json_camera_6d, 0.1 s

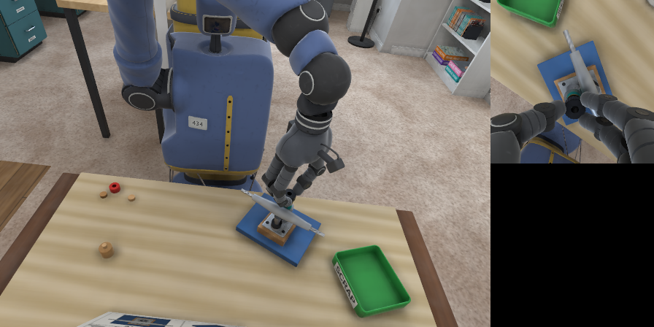R 98 58 652, -9 71 70, -86 30 -41, 17, tips 0 -20 176, 15 20 178, -15 20 177. Camera 625, 8 -72 -69
{"arm": {"position": [0.098, 0.058, 0.652], "rotation": [0.502, 0.637, -0.585, -0.860, 0.298, -0.414], "gripper": 0.017, "thumb": [0.000, -0.020, 0.176], "index": [0.015, 0.020, 0.178], "middle": [-0.015, 0.020, 0.177]}}

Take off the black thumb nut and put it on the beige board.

{"arm": {"position": [0.097, 0.058, 0.652], "rotation": [0.839, 0.432, -0.332, -0.537, 0.557, -0.633], "gripper": 0.002, "thumb": [0.000, -0.010, 0.172], "index": [0.015, 0.013, 0.175], "middle": [-0.015, 0.014, 0.175]}}
